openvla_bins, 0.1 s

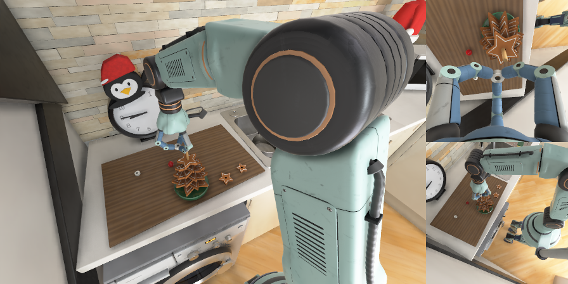R -115 19 580, -1 74 67, -21 66 -72, 17, tips 0 -16 132, 15 8 132, -14 8 132. Base. Camera 1539, 0 -74 -68

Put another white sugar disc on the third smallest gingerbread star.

135 128 127 128 127 127 4 128 128 128 128 128 128 128 128 128 128 128 128
